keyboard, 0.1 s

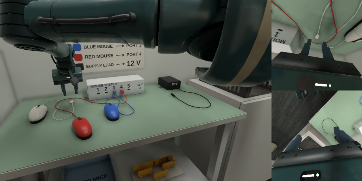R 375 -35 562, 0 100 0, -98 0 17, 110. L -300 259 660, -18 91 39, -90 1 -43, 37. Base. Camera 327, 0 36 93, 100 0 0

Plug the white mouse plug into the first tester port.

L> a1 f6 w2
